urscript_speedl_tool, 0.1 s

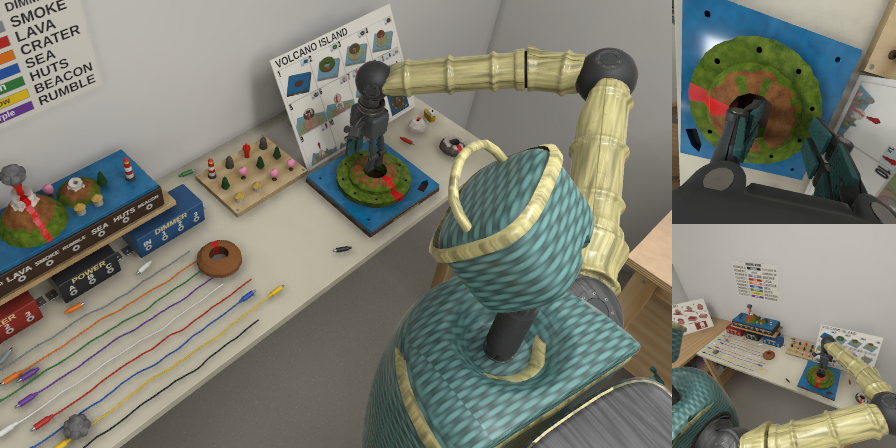R 143 1120 1191, 0 100 1, -67 -1 74, 60. Base. Camera 1204, 5 76 65, 100 -6 0

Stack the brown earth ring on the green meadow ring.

speedl(in_tool([0.059, 0.004, -0.082, 0.00, 0.00, 0.00]), a=5)
rq_move(116)
set_base([0.000, 0.000, 0.00])
